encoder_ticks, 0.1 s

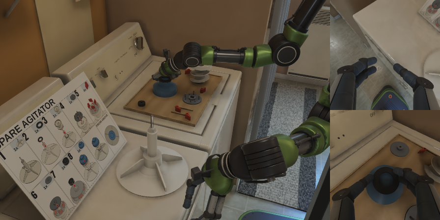R joints -12 13 78 -22 -43 146, 669 -217 85, 35 -62 -71, -80 -59 12, 49, tips 0 -34 145, 12 27 146, -12 37 147. L joints 57 -5 113 47 -93 69, 400 520 137, 39 31 -87, 62 -79 0, 36, tips 0 27 146, 12 -26 147, -12 -26 147. Torso joints 812. Base. Camera 341 1038 776, 21 -80 -56, -97 -26 1
1908,2193,2940,1795,1561,3711,49,0,-34,145,12,27,146,-12,37,147,2694,1988,3334,2585,989,2835,36,0,27,146,12,-26,147,-12,-26,147,812,0,0,2048

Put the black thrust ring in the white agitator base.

1909,2192,2961,1803,1543,3699,34,0,-27,144,12,27,146,-12,26,146,2694,1988,3334,2585,989,2835,36,0,28,146,12,-26,146,-12,-26,146,812,0,0,2048
